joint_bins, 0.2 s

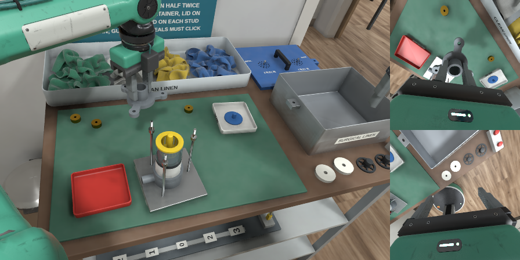R joints 107 44 -87 100 -75 102 -122, 571 -220 259, 0 0 -100, 0 -100 0, 110. L joints 104 58 -96 101 99 -94 -78, 580 335 169, 0 -2 -100, 85 -53 1, 33. Torso joints 587. Base. Camera 77 190 591, 70 1 -72, 13 -98 12

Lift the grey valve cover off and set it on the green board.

128 128 128 128 128 128 128 255 114 127 125 120 117 141 119 0 128 128 128 128
